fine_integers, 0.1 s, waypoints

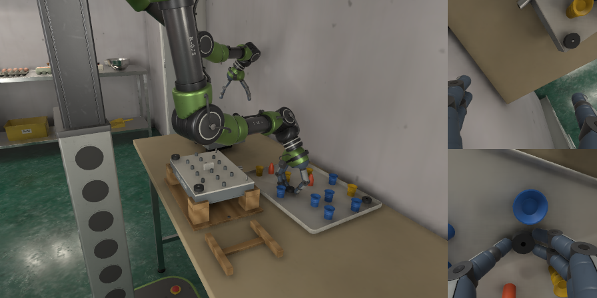R 485 -191 22, -1 4 -100, -34 94 4, 25, tips 0 -22 145, 12 21 146, -12 20 146. L 648 450 193, 0 0 -100, -77 64 1, 126, tips 0 75 145, 12 -74 147, -12 -74 147. Base. Camera -156 -851 535, 45 80 -38, 87 -49 1
48527,-19098,2154,5468,-30901,-608,2514,0,-2189,14522,1151,2099,14624,-1152,1970,14645,64762,44969,19316,13289,-28457,-86,12610,0,7519,14543,1151,-7409,14653,-1152,-7409,14653,0,0,0

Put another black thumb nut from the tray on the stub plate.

48518,-19107,2189,5516,-30874,-555,741,0,-2224,14532,1151,1931,14633,-1152,1470,14645,64739,45019,19289,13465,-28370,-38,12610,0,7519,14542,1151,-7410,14652,-1152,-7410,14652,-15,39,0
